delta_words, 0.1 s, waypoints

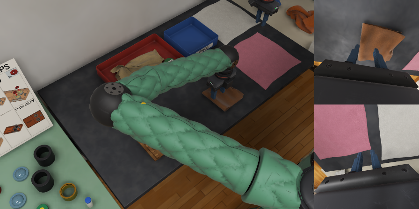R 490 1006 1219, 3 100 -4, -62 4 78, 24. L 248 1040 817, 1 100 1, 78 -1 62, 42. Base. Camera 1091, 0 81 59, 100 0 0

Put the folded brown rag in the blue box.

R right 0 tipaway 1 L left 8 down 4 near 6 tipaway 1 tipright 2 B500501500
